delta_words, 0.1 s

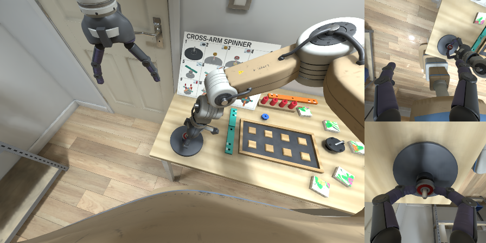R 18 548 269, -25 97 7, -28 0 -96, 32, tips 0 -25 130, 0 24 130. L -143 250 295, 0 100 0, 100 0 6, 126, tips 0 75 146, 0 -74 147. Base. Camera 588, 0 84 54, 100 0 0

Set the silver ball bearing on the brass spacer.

R right 0 open 10t500485513i500515514 L right 0 B500500500
